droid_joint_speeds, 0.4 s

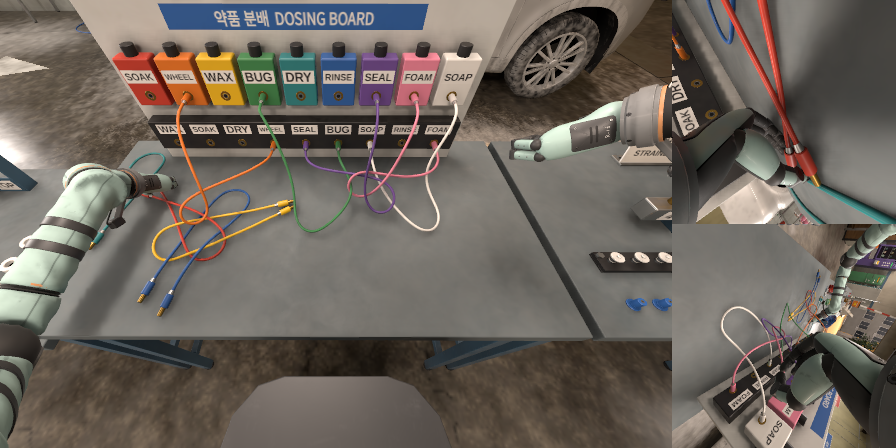R joints 91 108 -78 120 136 -43 -92, 496 -305 1076, 80 -1 -59, -18 95 -27, 0, tips 15 32 90, 16 48 92, 5 37 62. L joints 31 51 -6 80 62 -57 -58, 628 475 847, 55 58 -60, -55 79 27, 28, tips 13 -8 105, 15 -49 92, 4 -49 105. Torso joints 216. Base. Head 0 45. Camera 155 0 1328, 59 0 -81, 0 -100 0

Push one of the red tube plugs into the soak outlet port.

[0.00, 0.00, 0.00, 0.00, 0.00, 0.00, 0.00, 1.00, 0.000, 0.000, 0.000, 0.000, 0.000, 0.000, 0.000, 0.000, 0.000, -0.02, 0.05, -0.01, -0.02, 0.19, 0.05, -0.22, 0.68, 0.000, 0.000, 0.000, 0.000, 0.000, 0.000, 0.000, 0.000, 0.000, 0.000, 0.000, 0.000, 0.000, 0.00, 0.00]
